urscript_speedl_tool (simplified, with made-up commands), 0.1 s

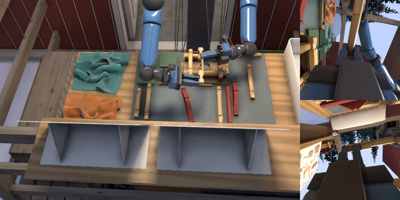R 124 1158 887, 97 24 -7, 7 1 100, 19. L 162 1164 1029, -98 -4 -19, 4 -100 1, 19. Base. Camera 1366, -6 82 57, 100 7 0

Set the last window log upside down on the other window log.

right: speedl(in_tool([0.000, 0.000, 0.000, 0.00, 0.00, 0.00]), a=5)
right: rq_move(164)
left: speedl(in_tool([0.000, 0.000, 0.000, 0.00, 0.00, 0.00]), a=5)
left: rq_move(254)
set_base([0.000, 0.000, 0.00])
